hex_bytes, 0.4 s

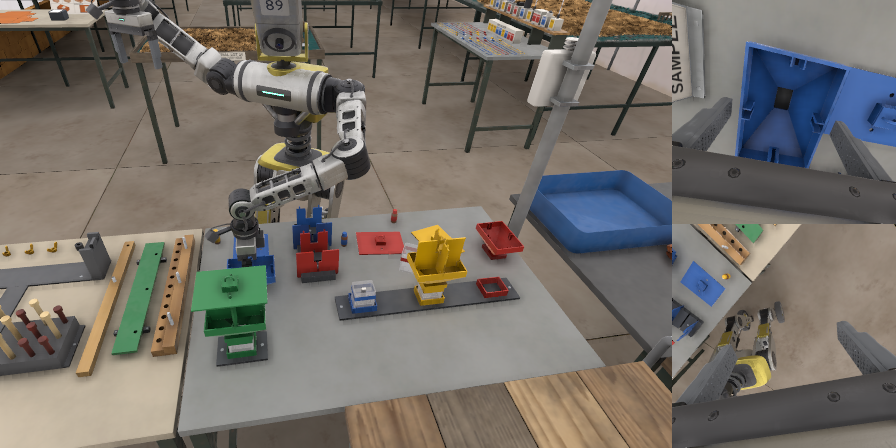R -527 334 1137, 0 100 0, -92 0 38, 110. L -214 771 794, -1 100 0, -16 0 99, 108. Base. Camera 1651, 2 61 79, 100 -3 0

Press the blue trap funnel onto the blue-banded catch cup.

8008008008008008000008067F98A380080080004D800800800
